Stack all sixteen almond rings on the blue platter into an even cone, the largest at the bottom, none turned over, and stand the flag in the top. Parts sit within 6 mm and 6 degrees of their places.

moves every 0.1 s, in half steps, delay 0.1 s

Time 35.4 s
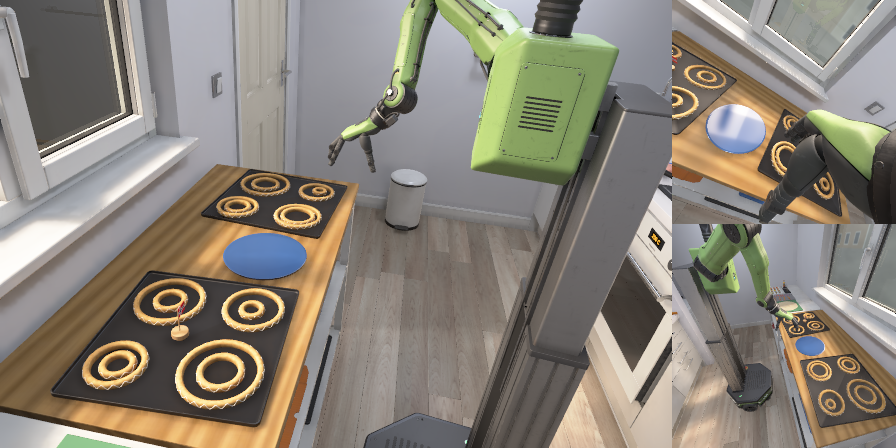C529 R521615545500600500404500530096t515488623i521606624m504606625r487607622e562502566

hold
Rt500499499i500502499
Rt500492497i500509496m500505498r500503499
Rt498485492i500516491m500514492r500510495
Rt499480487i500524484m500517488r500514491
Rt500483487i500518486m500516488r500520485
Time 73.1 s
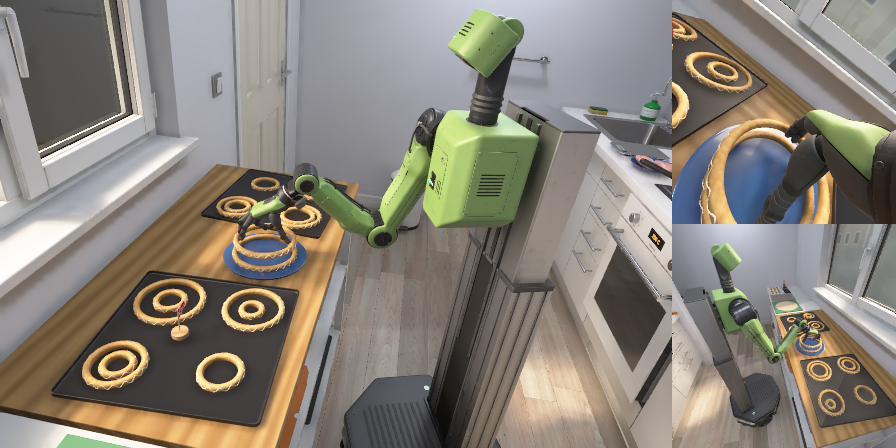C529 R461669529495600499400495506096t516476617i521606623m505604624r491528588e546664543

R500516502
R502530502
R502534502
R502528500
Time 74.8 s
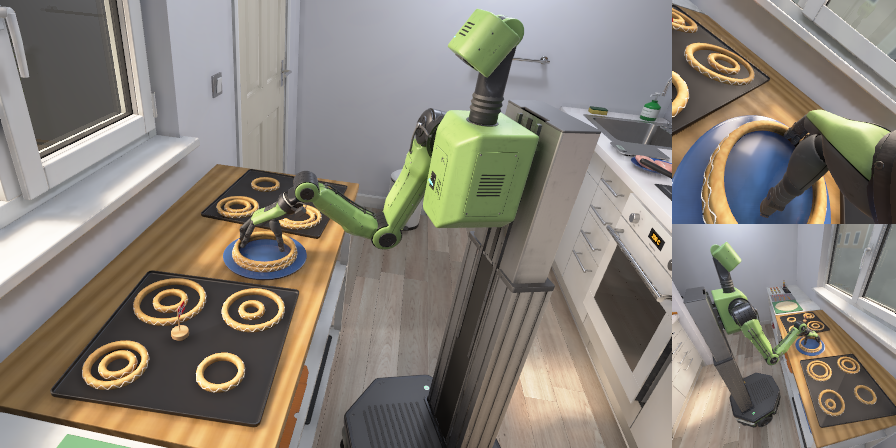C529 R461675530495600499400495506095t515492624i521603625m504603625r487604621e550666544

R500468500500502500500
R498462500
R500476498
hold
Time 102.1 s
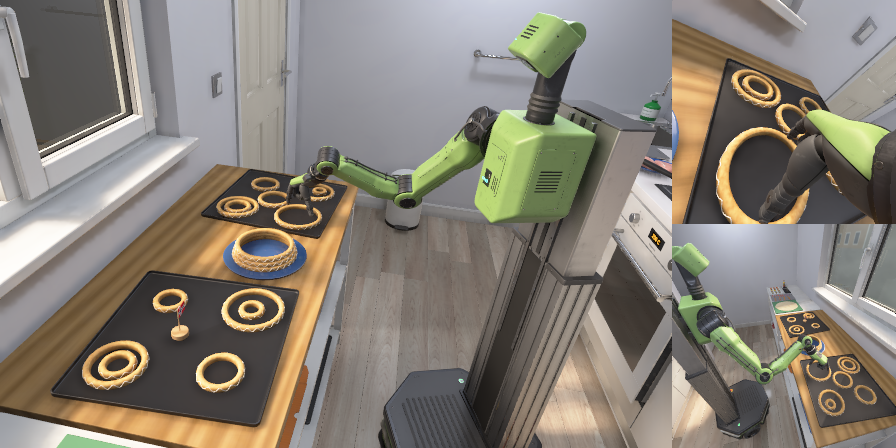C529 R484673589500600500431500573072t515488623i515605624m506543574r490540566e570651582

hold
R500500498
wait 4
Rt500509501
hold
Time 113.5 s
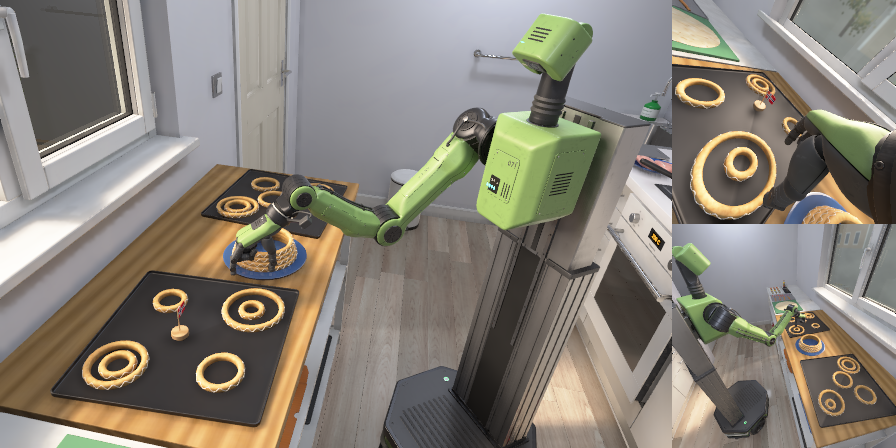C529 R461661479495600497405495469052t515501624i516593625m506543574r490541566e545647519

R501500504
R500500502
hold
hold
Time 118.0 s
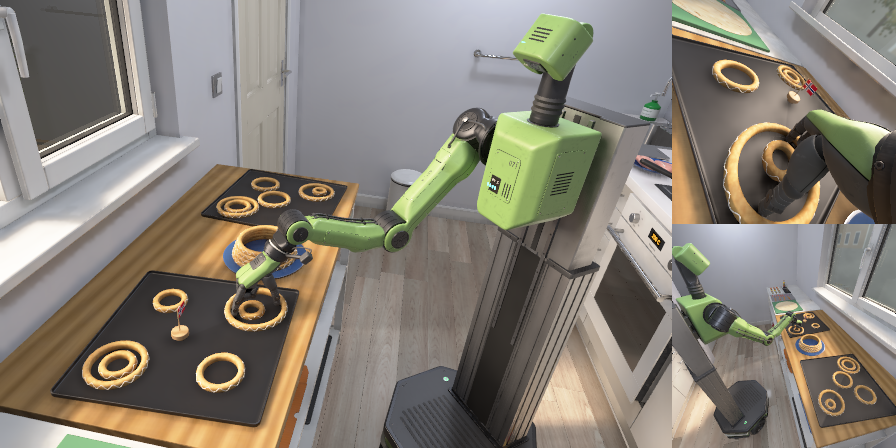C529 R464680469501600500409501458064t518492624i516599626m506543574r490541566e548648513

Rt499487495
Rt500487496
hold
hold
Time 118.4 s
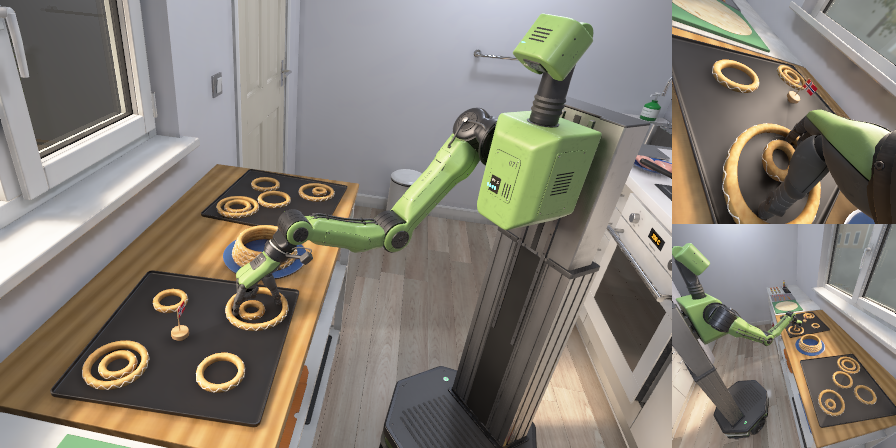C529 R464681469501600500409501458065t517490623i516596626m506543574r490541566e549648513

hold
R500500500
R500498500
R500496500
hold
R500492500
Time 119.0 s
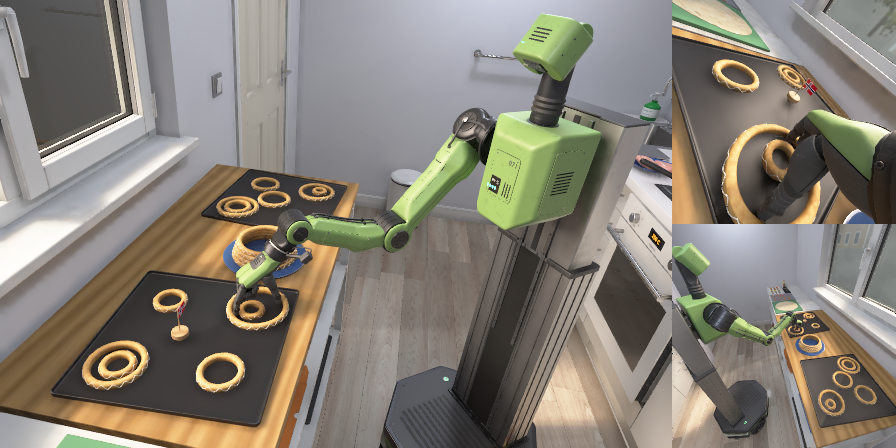C529 R464680469501600500409501458065t517489623i516595626m506543574r490541566e548648513

R500488500
R500482500
R500476500
R500472498
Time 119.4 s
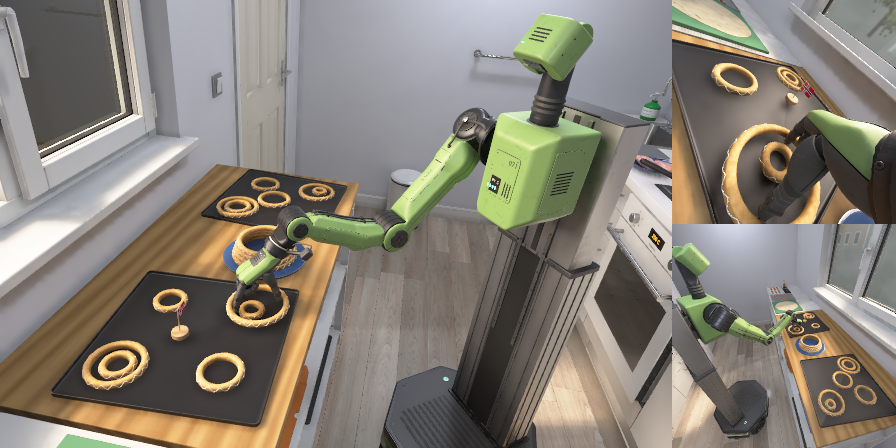C529 R464677469501600500409501458065t517489623i516595626m506543574r490541566e548648513

R500474498
R500484500
hold
hold
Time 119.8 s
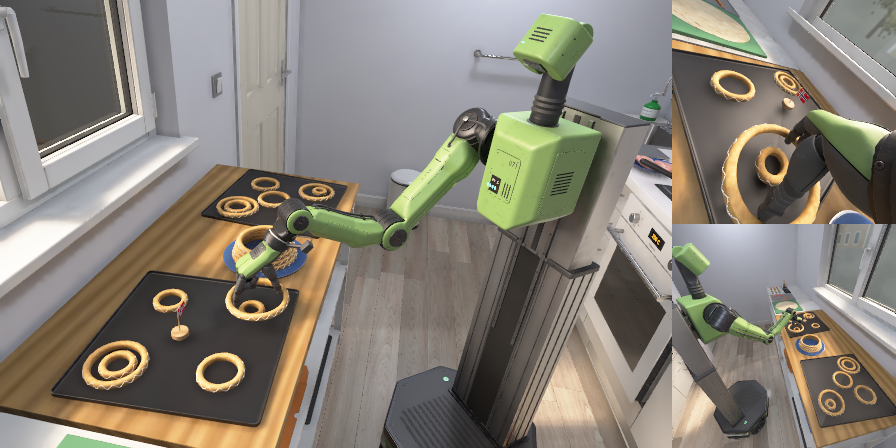C529 R464673469501600500409501458065t517489623i516595626m506543574r490541566e547647512

hold
R501488510500502500500
R499476522500506500500
R499466534500510500500
R498458544500514500500
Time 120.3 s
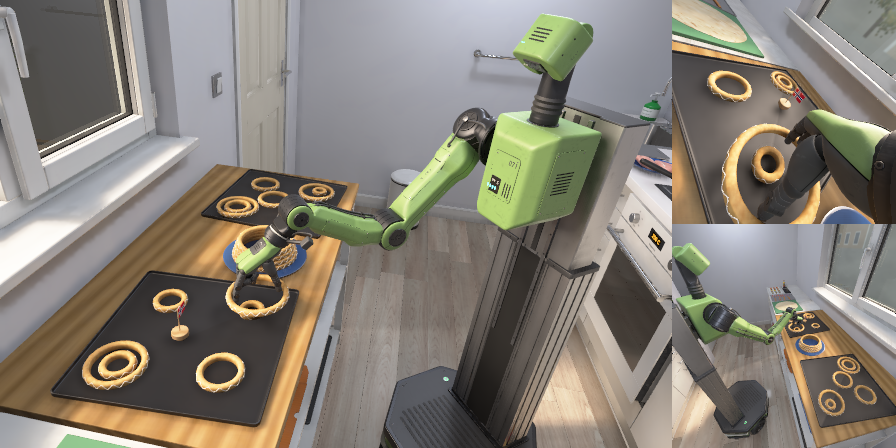C529 R464671472501600500409501460065t517489623i516595626m506543574r490541566e546647513

R496454560500518500500
R496454574500524500500
R496464586500528500500
R495474594500532502500
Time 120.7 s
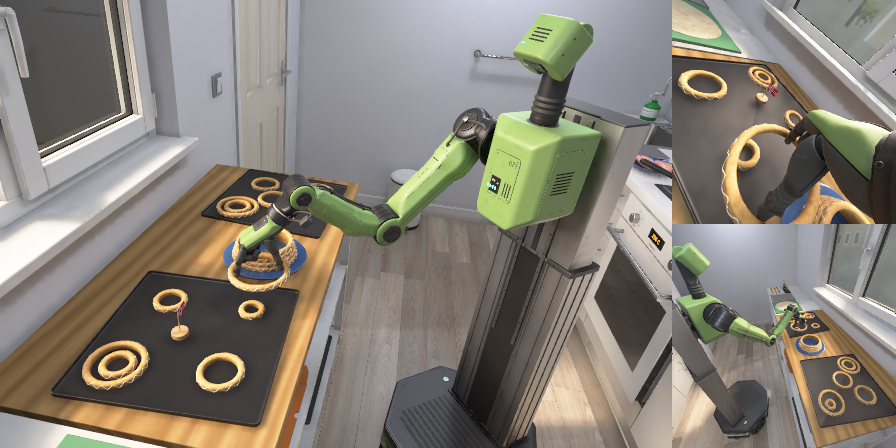C529 R463661484500600500404501473065t517489623i516595626m506543574r490541566e544647520

R495486598502534502500
R497496598502534500500
R497498598502536500500
R495498596502536500500
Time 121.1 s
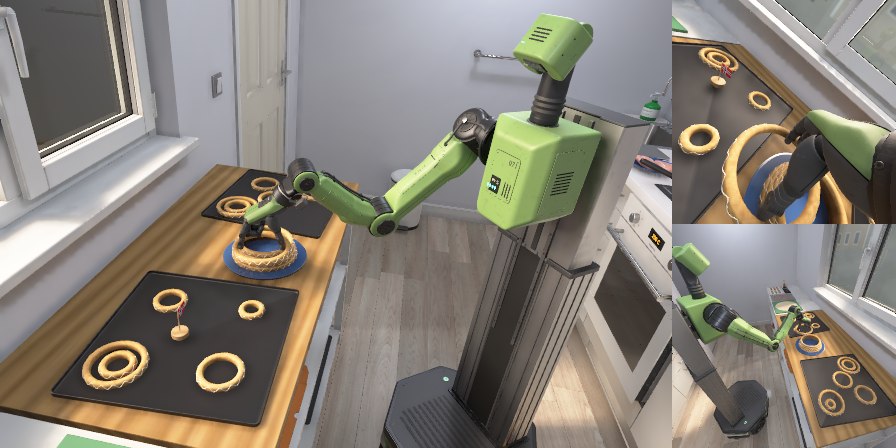C529 R462658505499600500400499498065t517489623i516595626m506543574r490541566e543648534

R496500586502534500500
R498500574502530502500
R498500558502522500500
R498498544502516500500
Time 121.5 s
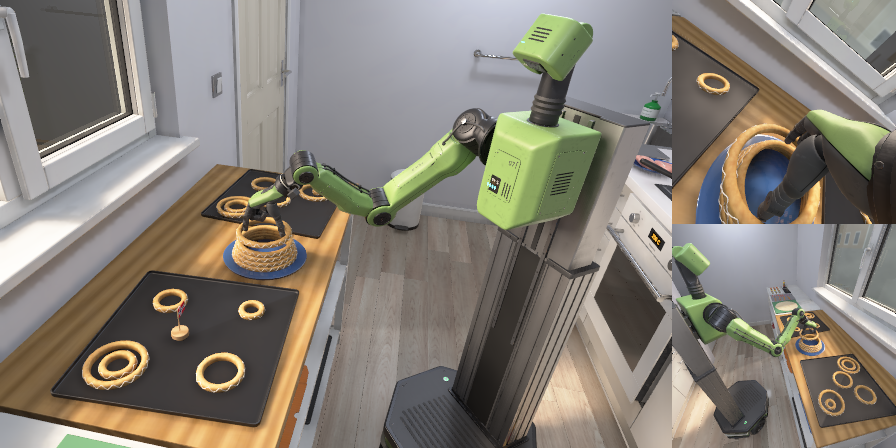C529 R462658524499600501403499523065t517489623i516595626m506543574r490541566e543647547

R499498524500510500500
hold
hold
hold
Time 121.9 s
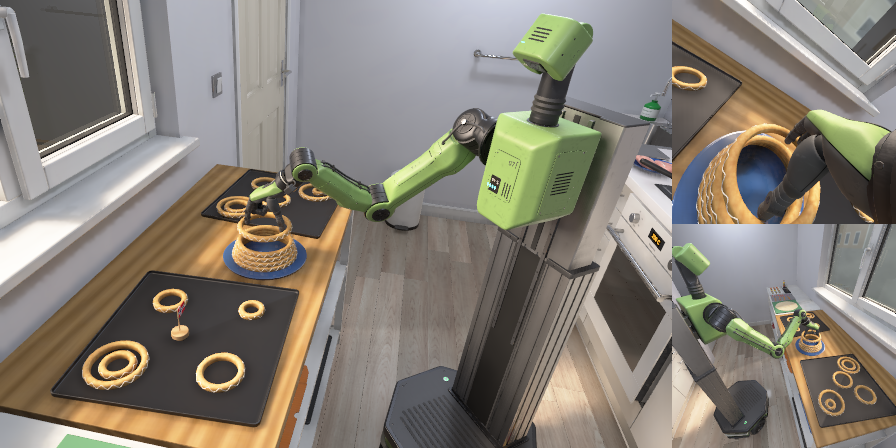C529 R461657530499600501405499531065t517489623i516595626m506543574r490541566e543647551

R502512500
R502522500500498500500
R502526500
R500526498500498500500
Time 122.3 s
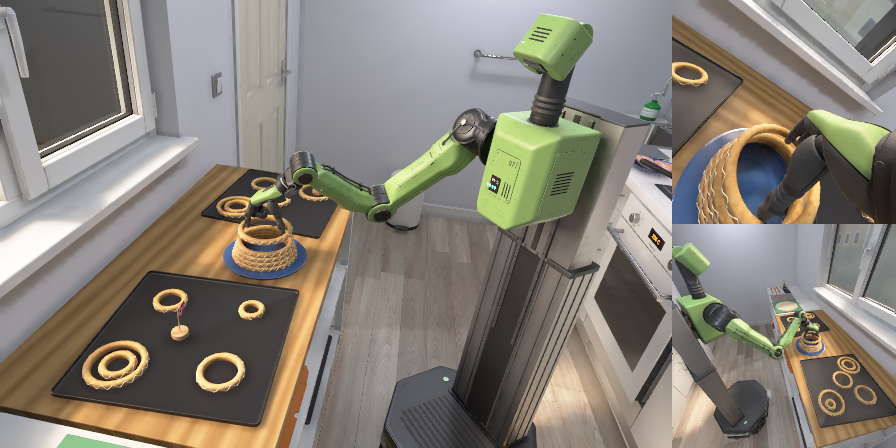C529 R462661530499600502405498531065t517489623i516595626m506543574r490541566e544647551

R500526498500498500500
R502524498500498500500
R502514498
hold
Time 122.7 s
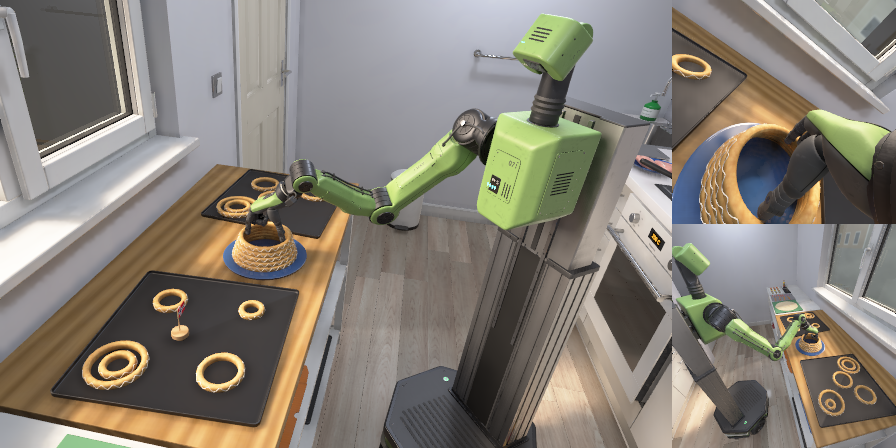C529 R462666530499600502404499529065t517489623i516595626m506543574r490541566e546649551

R500500500
hold
Rt498506501i499499499
Rt498509501
Rt498509501i499498499
Rt499507501i500497500
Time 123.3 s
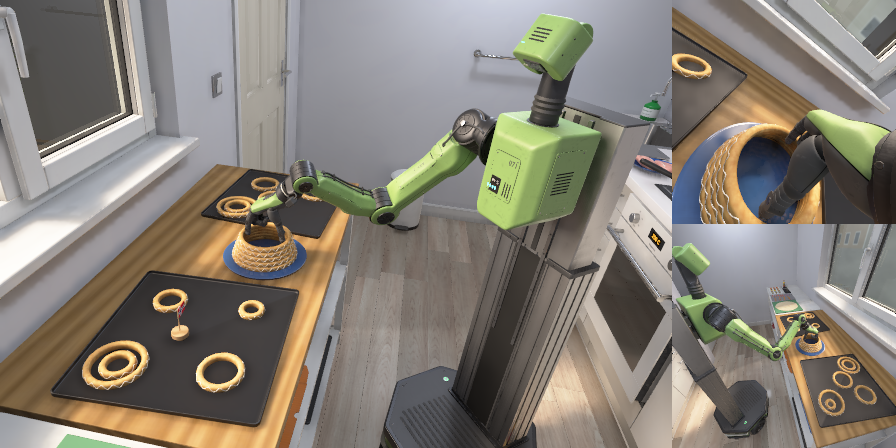C529 R462666530499600502404499529061t516493624i515595626m506543574r490541566e546650552

Rt499502500i500499500
Rt500507501i500494501m500500499r500500499
Rt500503500i500499500m500500501r499500500
Rt500503500i500497500m500501500
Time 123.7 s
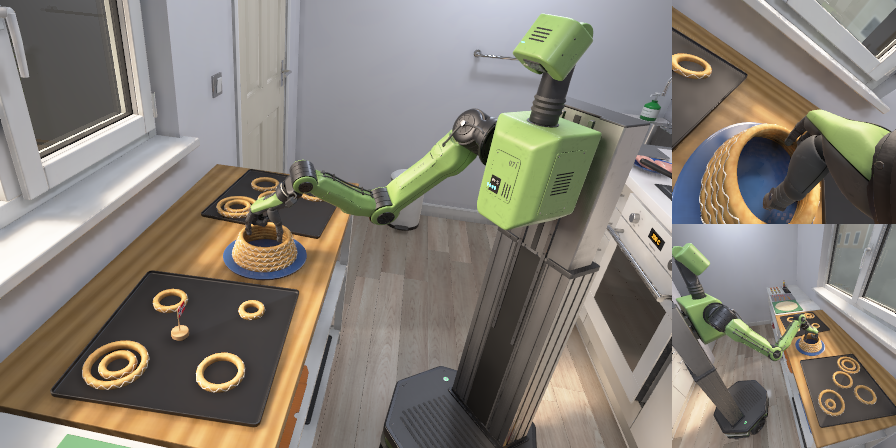C529 R462666530499600502404499529051t515501625i515590626m506543574r490541566e546650552

R500498500t501506500i501493500m500500498r500500498
R500482500t500499500i500502500m499500500r500500501
R500466500500502500500m500500501r500500501
R500458500
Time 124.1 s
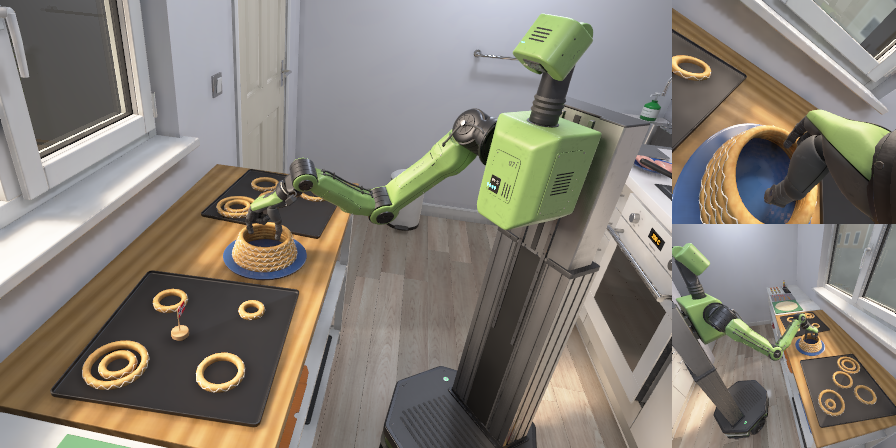C529 R462664530499600502405499530047t515504625i515588626m506543573r490540565e546649551

R500460500500502500500
R500476500
hold
hold
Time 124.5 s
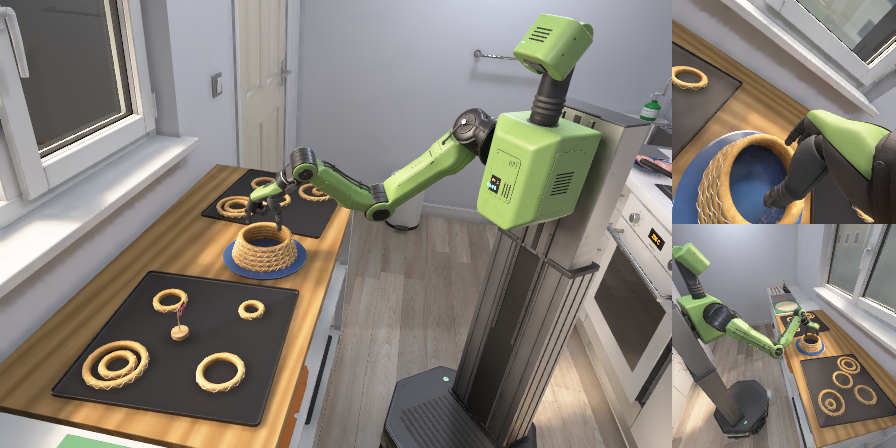C529 R462657530499600502405499531051t515502625i515592626m506544575r490541566e543647551

B501500499
B504500491
B511500476
B519499459
R498502502 B526499445
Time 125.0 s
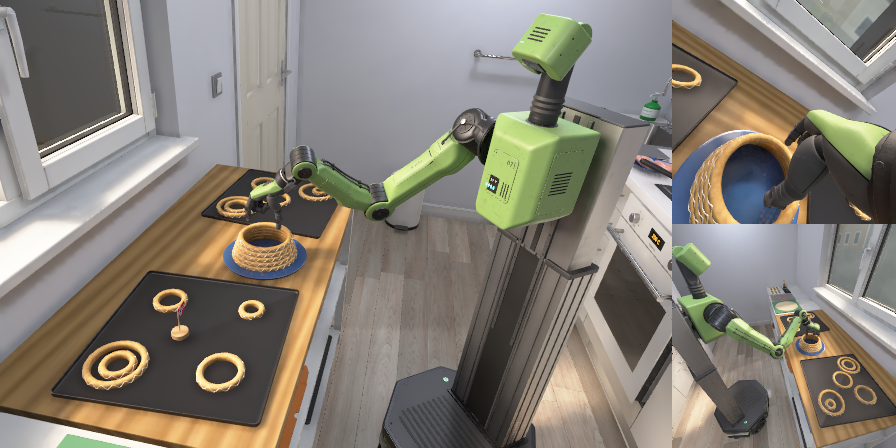C529 R461657534499600502406498534051t515501625i515592626m506544575r490541566e542647552

R498502502500502500500 B530498436
R500502502 B532498433
B531498435
B527498442
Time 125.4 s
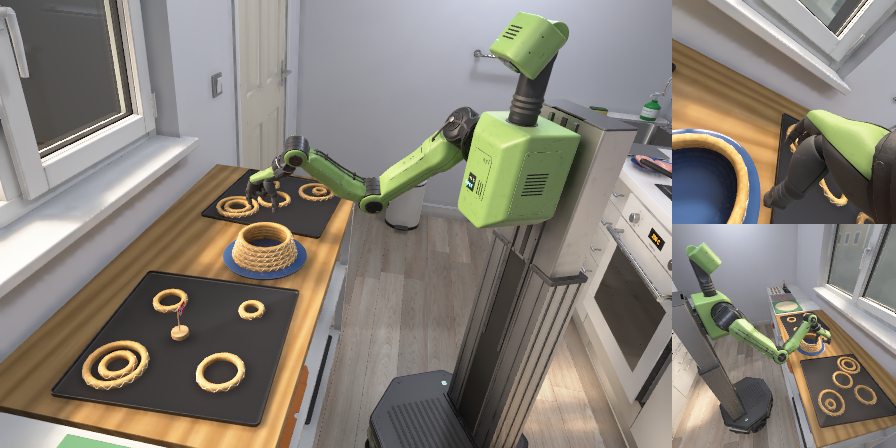C529 R457657561499600502414498551051t515501625i515592626m506544575r490541566e541647564

B522499452
R500498498 B516499467
B508499484
R501498496500498500500
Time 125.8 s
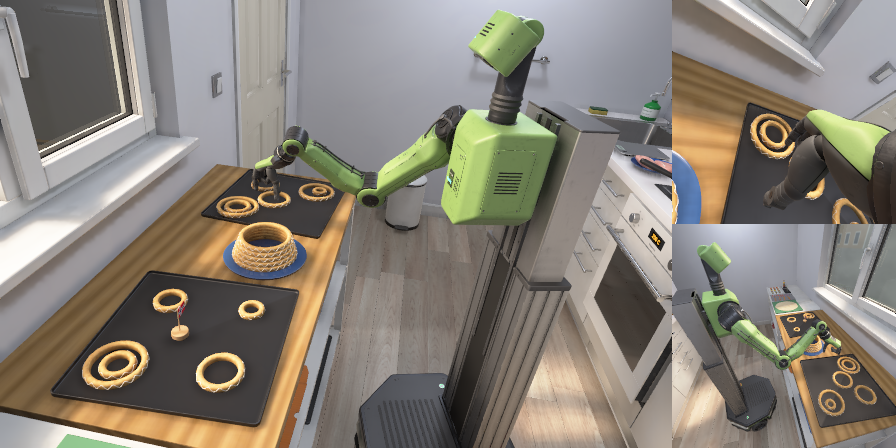C529 R457657583500600502422499563051t515501625i515592626m506544575r490541566e541647574

hold
hold
hold
hold
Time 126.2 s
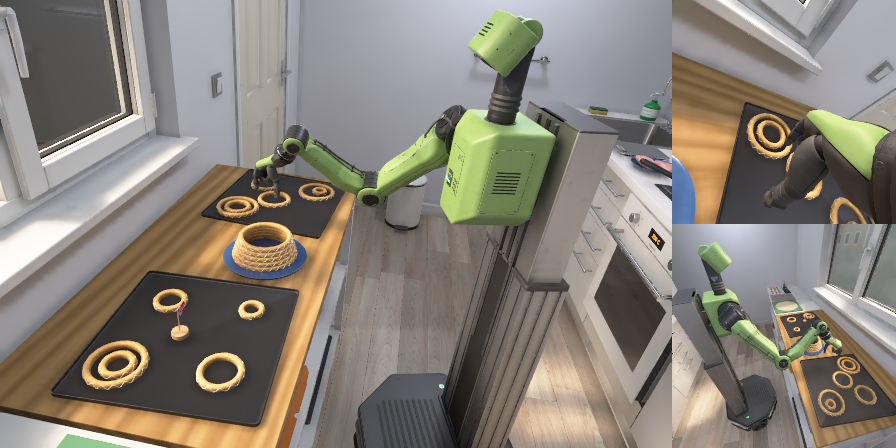C529 R458657584500600502422498563051t515501625i515592626m506544575r490541566e541647574

hold
R502498500
hold
hold
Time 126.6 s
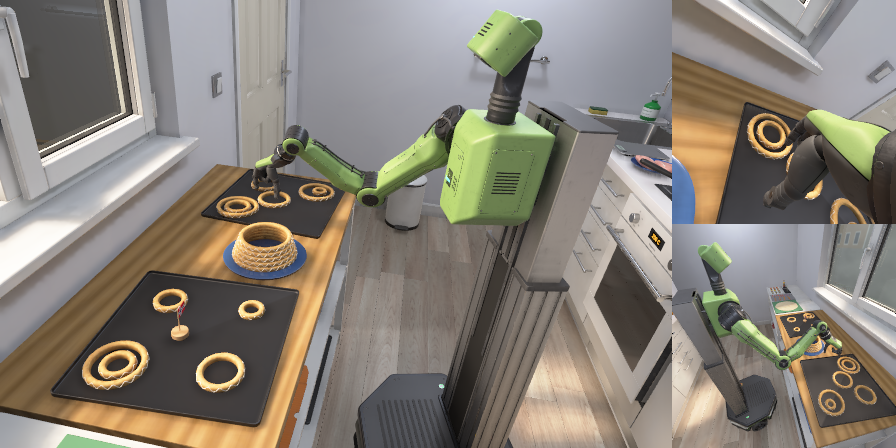C529 R458657584500600502422499563051t515501625i515592626m506544575r490541566e541647574

R487508508 B500500500
R474516517t500508500i500492500
R458524527t500510500i500490500
R447530533498500500500t500510500i500490500
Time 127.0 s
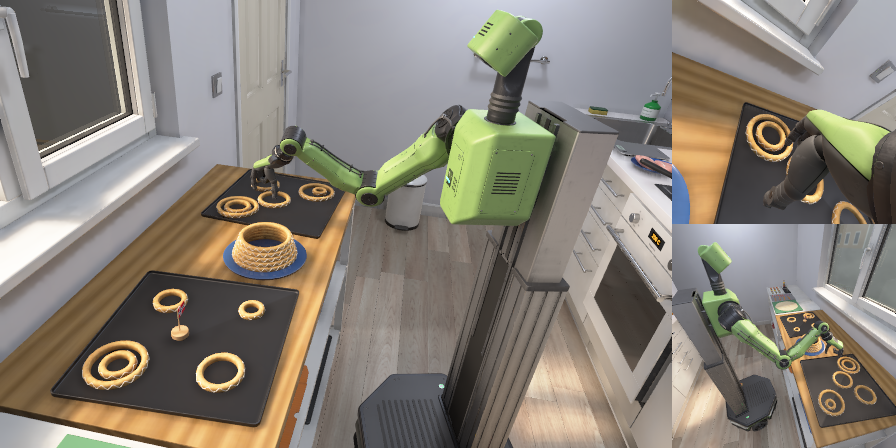C529 R455659586500600502422499563050t515502625i515590626m506544575r490541566e539646574

R438538538t500509500i500490500
R434540541498498502500t500509500i500489500
R436538540500496502500t500509500i500488500
R443532537500494502500t500509500i500493500
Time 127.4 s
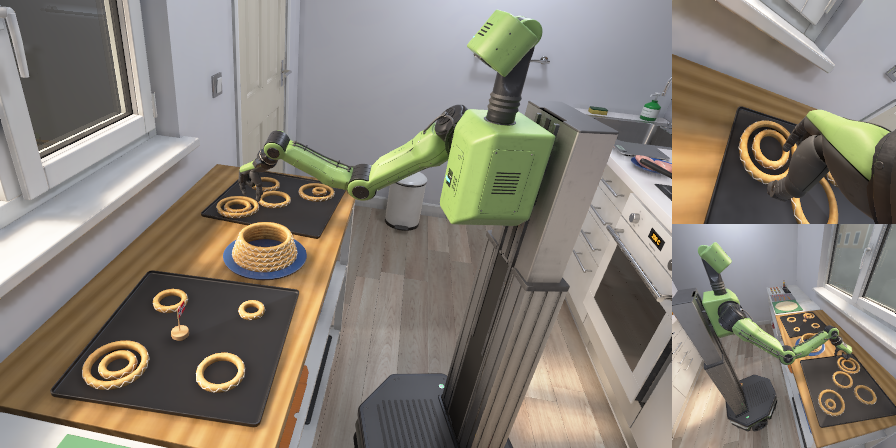C529 R442667594501600500422500563030t515515625i515577626m506544575r490541566e532639573

R455526530
R468518524500496502500t501510498i502487497m500500499r500500499
R484508514t500503499i500497499m500499500
R495502503t500508498i501491498m500500499
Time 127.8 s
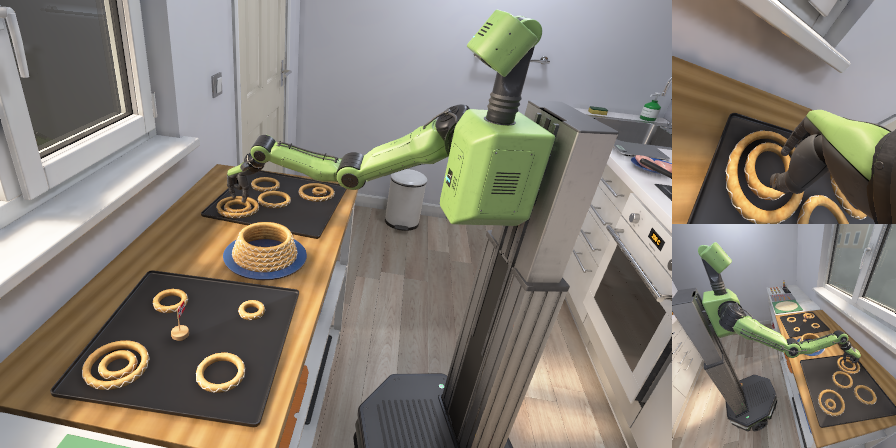C529 R432673600500600500420500560016t515524625i515568625m506544574r490541566e524630571

Rt501516495i502486495m500500497r500500497
Rt500501500i500499500m499500500r501500500
Rt500495502i499508502m500500501r500500501
Rt499490503
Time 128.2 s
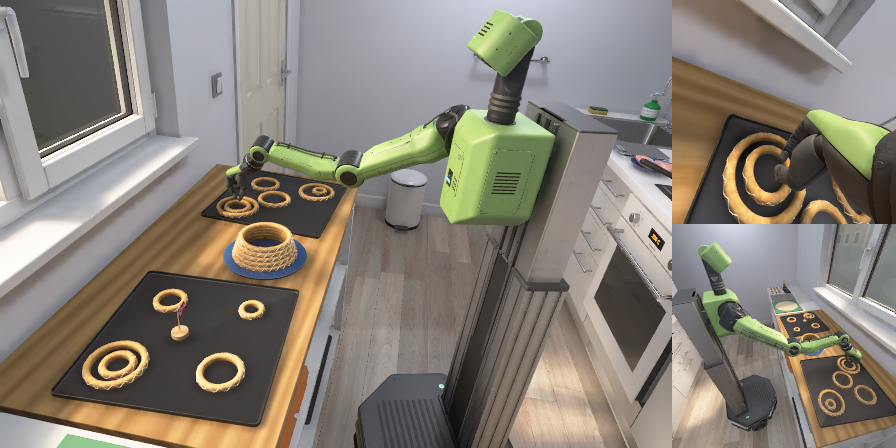C529 R431673601500600500420500560000t516537621i517554622m506544572r490541564e523630571

hold
R502498502
hold
hold
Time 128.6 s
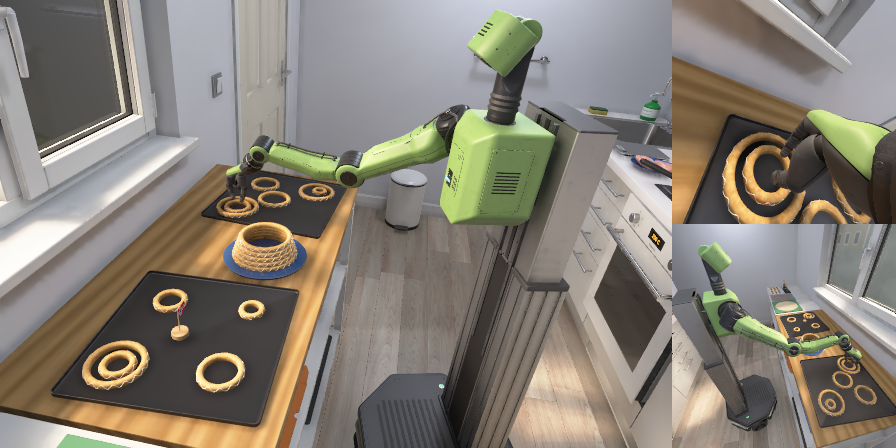C529 R431673601500600500420500560013t515527624i516566625m506544574r490541566e523630571

hold
hold
R500510498500498500500
R500520498
R500524498502498500500
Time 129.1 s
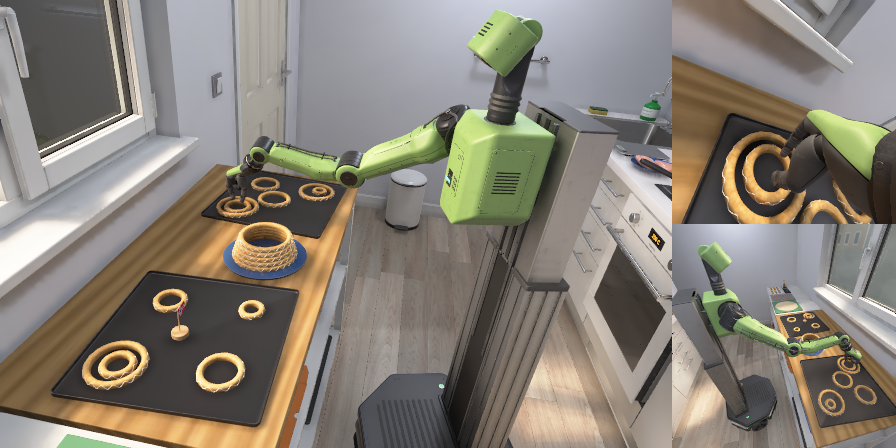C529 R431675601500600500419500559013t515527624i516567625m506544574r490541566e523630571

R498522498502498502500
R498522498502498502500
R500518498502498502500
R500512498
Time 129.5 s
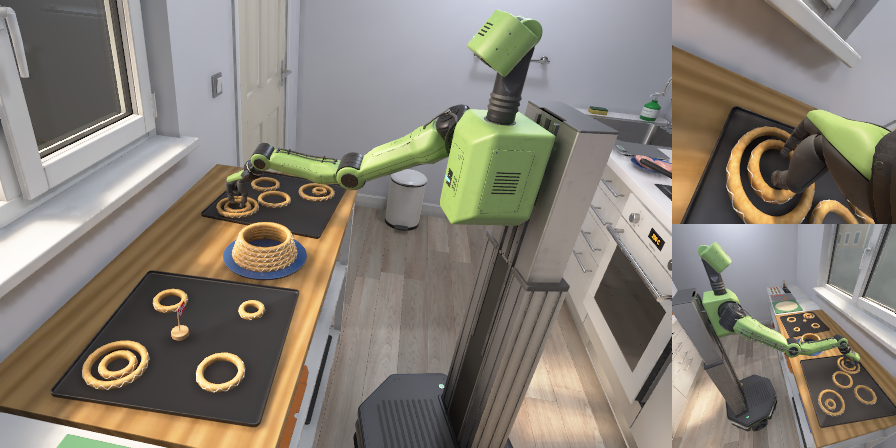C529 R431680601499600501418498558013t515527624i516567625m506544574r490541566e524631571

hold
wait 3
Rt503492501
Rt503490501
Rt502490501
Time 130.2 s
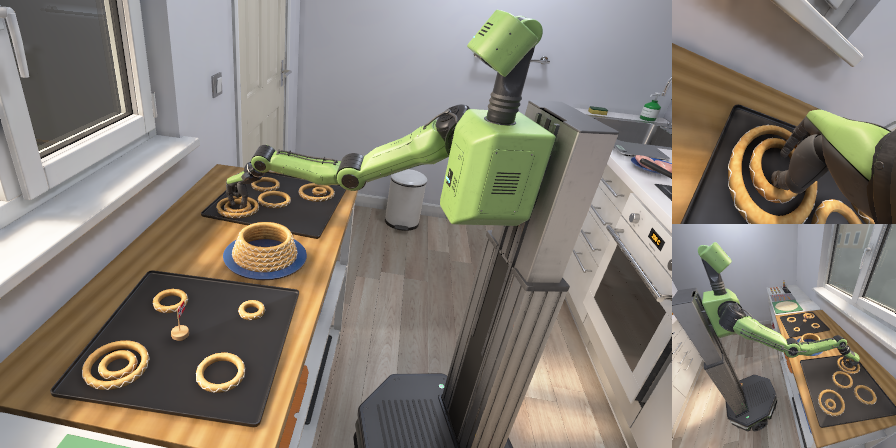C529 R431680600498600501418498557014t515526624i516567625m506544574r490541566e524632571

Rt502490501
Rt501489501
hold
Rt500490501
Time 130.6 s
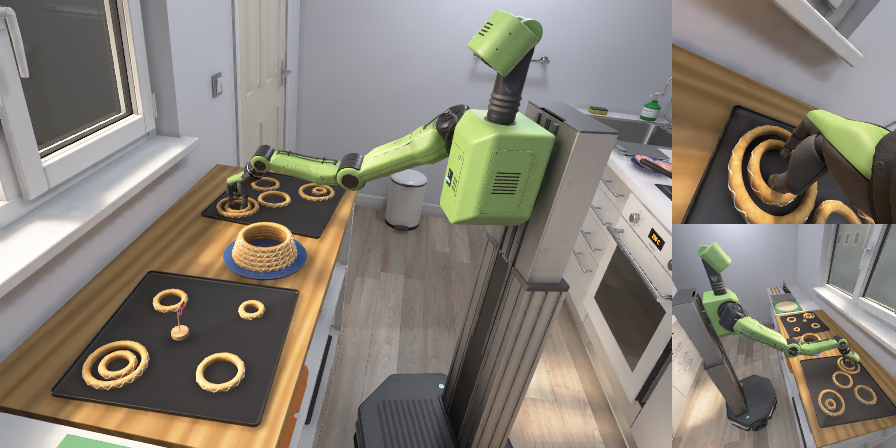C529 R431680600498600501418498557018t518520625i516564625m506544574r490541566e524632571

Rt500490501
Rt500490500i499504501
Rt499490500
Rt499490500
Rt499490500
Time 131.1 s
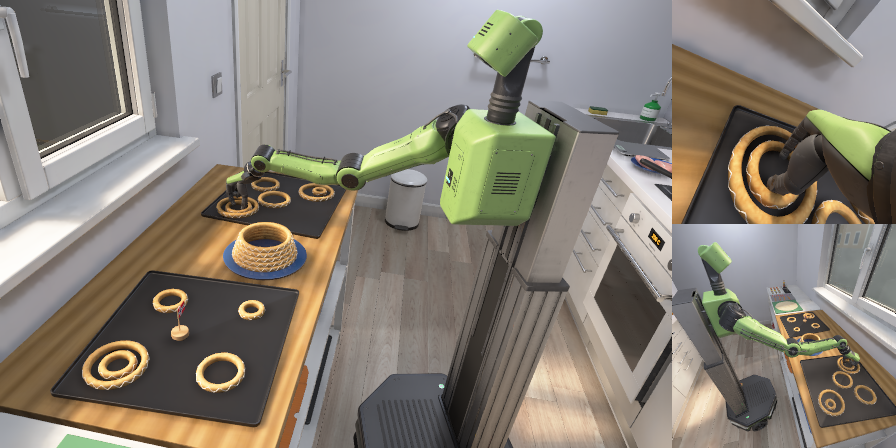C529 R431680600498600501418498558020t517518626i516562624m506544574r490541566e524632571

hold
R502502500t499490500
R502500500
Rt499490500
R500498502
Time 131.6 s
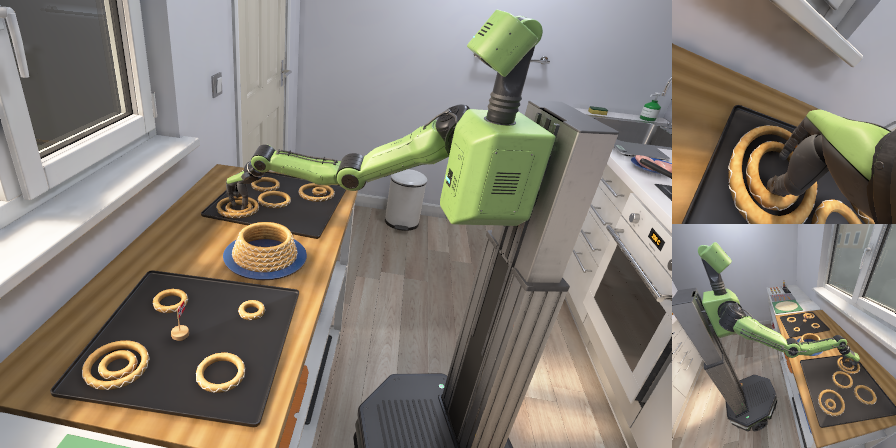C529 R431680600498600501418498558020t517517626i516561624m506544574r490541566e524632571

R500494502
R500488500
R500482500
R500476500500502500500
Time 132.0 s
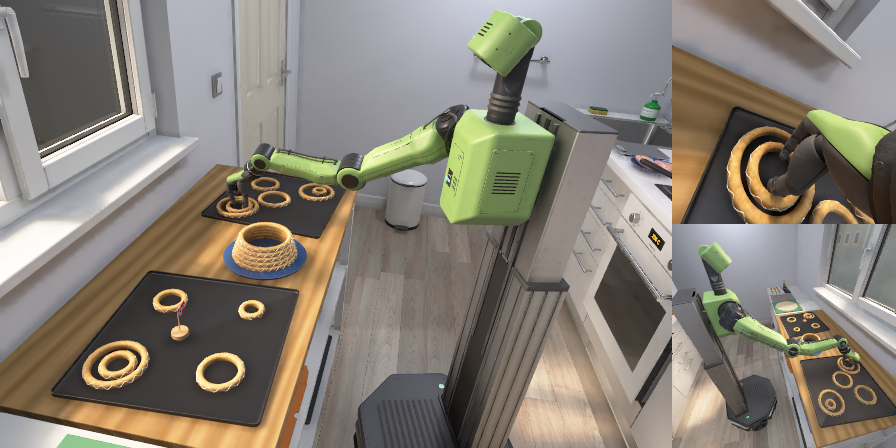C529 R431679601498600501418498558021t516516626i516560624m506544574r490541566e524632571

R500472500
R500474500
R500482500
hold
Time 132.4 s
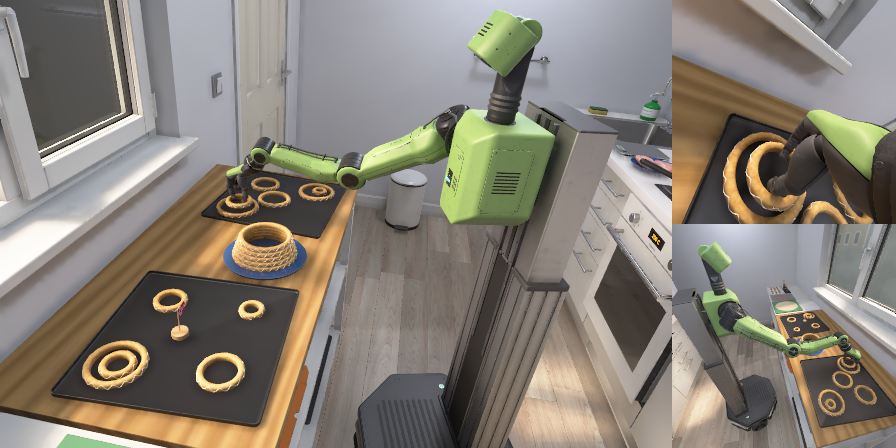C529 R431673601498600501419498558021t516516626i516560624m506544574r490541566e524631571

hold
hold
R500496498
R500484498e500484500
R500474500e500472500
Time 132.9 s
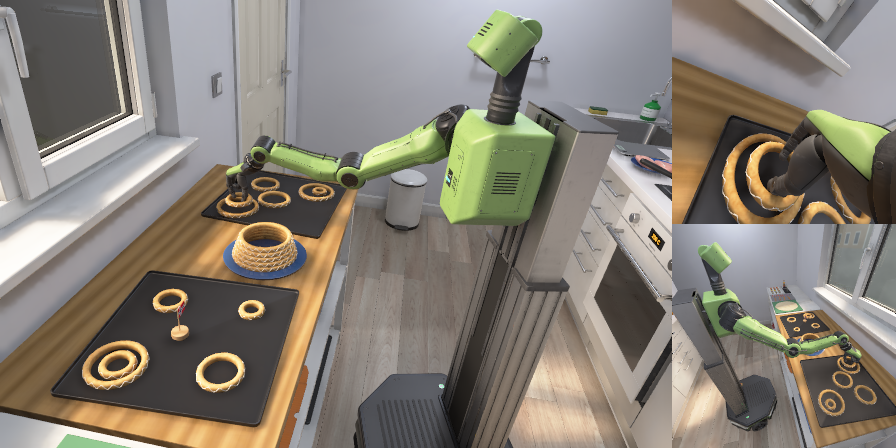C529 R431672600498600501419498558021t516516626i516560624m506544574r490541566e524631571

R500474500e500472500
R502486500e500486500
R500496500
hold
